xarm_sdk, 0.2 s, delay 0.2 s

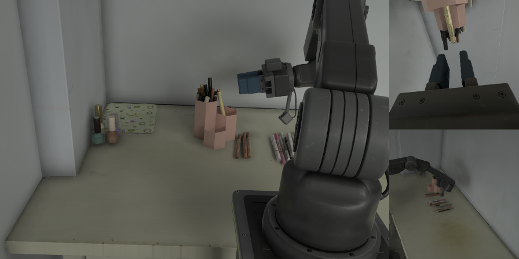R 558 27 147, 6 98 -20, -100 6 0, 22. Camera -385 164 492, 89 -2 -45, 0 -100 4
arm.set_servo_cartesian([557.7, 27.1, 146.8, -179.8, 78.5, -93.2])
arm.set_gripper_position(194)

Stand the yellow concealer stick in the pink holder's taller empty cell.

arm.set_servo_cartesian([554.7, -18.0, 189.3, -179.9, 78.5, -93.3])
